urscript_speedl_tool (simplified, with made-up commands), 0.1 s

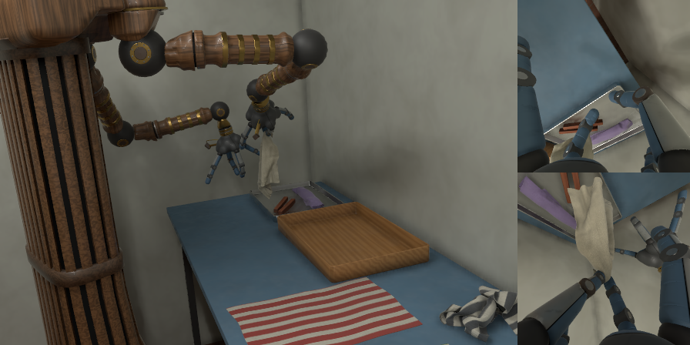R 0 398 2081, 7 67 74, -47 -63 61, 0, tips 0 -7 182, 116 0 177, 0 11 184, -116 0 177. L -133 596 2226, 20 98 5, -40 4 91, 34, tips 0 27 179, 146 0 157, 0 -27 179, -146 0 158. Base. Camera 725, -2 26 97, 100 8 0

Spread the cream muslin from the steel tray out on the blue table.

right: speedl(in_tool([0.000, 0.037, -0.053, -0.09, 0.04, -0.08]), a=5)
right: rq_move(255)
right: set_thumb([0.000, 0.000, 0.000])
right: set_index([0.000, 0.000, 0.000])
right: set_middle([0.000, 0.000, 0.000])
right: set_ring([0.000, 0.000, 0.000])
left: speedl(in_tool([0.000, 0.000, 0.000, 0.00, 0.00, 0.00]), a=5)
left: rq_move(210)
left: set_thumb([0.000, 0.000, 0.000])
left: set_index([0.000, 0.000, 0.000])
left: set_middle([0.000, 0.000, 0.000])
left: set_ring([0.000, 0.000, 0.000])
set_base([0.000, 0.000, 0.00])
